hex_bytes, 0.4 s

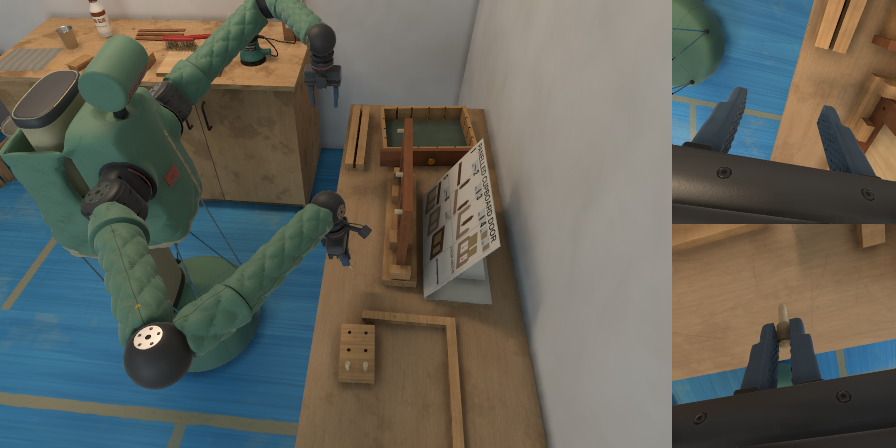R -3 984 738, 20 98 -3, -12 -1 -99, 12. L -62 794 1231, 0 100 0, 99 0 -11, 64. Base. Camera 1096, -2 75 66, 100 3 0

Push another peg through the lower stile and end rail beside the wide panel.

7ED26989D809C067F8FFF8088028038008008006B4800800800
